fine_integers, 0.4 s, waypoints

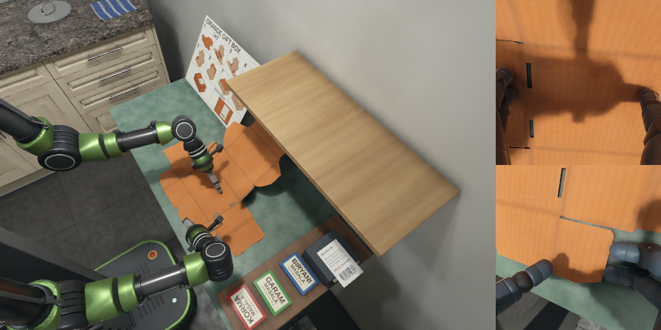R 401 -149 17, 17 37 -91, 32 -90 -31, 49, tips 0 -32 129, 12 36 132, -12 31 130. L 524 35 17, 9 1 -100, 4 -100 -1, 126, tips 0 75 146, 12 -74 146, -12 -76 146. Base. Camera 349 -474 925, 30 44 -85, 83 -55 1
40091,-14856,1651,-27427,-4051,-3158,4852,0,-3195,12907,1151,3634,13156,-1152,3100,13011,52418,3490,1650,-31298,-625,-1430,12610,0,7464,14586,1151,-7426,14648,-1151,-7561,14622,0,0,0

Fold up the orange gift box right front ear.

39998,-14662,2530,-25279,-4734,-5623,3235,0,-3215,12913,1152,2243,12820,-1151,3086,13107,52317,3620,687,-31202,-634,-1370,12610,0,7487,14519,1151,-7410,14652,-1152,-7036,14824,3,-8,0
